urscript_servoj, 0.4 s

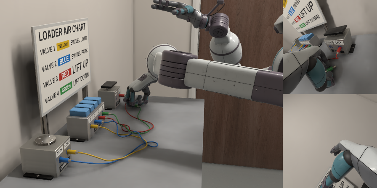R joints 72 57 3 140 30 -59 126, 652 -286 450, 71 70 13, 66 -71 23, 119, tips 21 -14 152, 30 130 154, 6 130 155. L joints 132 -10 -99 72 -114 103 -51, 776 -276 3, 8 -4 -100, -67 -74 -2, 9, tips 24 -37 133, 26 -79 135, 9 -54 93. Torso joints 274. Camera 485 1062 488, 19 -94 -30, -98 -20 0
servoj([1.2569, 0.9972, 0.0550, 2.4409, 0.5155, -1.0313, 2.2030]) # right
rq_move(0) # right
set_thumb([0.021, -0.014, 0.152]) # right
set_index([0.030, 0.130, 0.154]) # right
set_middle([0.006, 0.130, 0.155]) # right
servoj([2.3061, -0.1830, -1.7241, 1.2487, -1.9916, 1.8034, -0.8917]) # left
rq_move(237) # left
set_thumb([0.024, -0.037, 0.133]) # left
set_index([0.026, -0.079, 0.135]) # left
set_middle([0.009, -0.054, 0.093]) # left
set_torso([0.274])

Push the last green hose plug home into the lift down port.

servoj([1.2569, 0.9966, 0.0541, 2.4396, 0.5152, -1.0302, 2.2025]) # right
servoj([2.2991, -0.1831, -1.7299, 1.2492, -1.9961, 1.7974, -0.8870]) # left
set_thumb([0.024, -0.038, 0.133]) # left
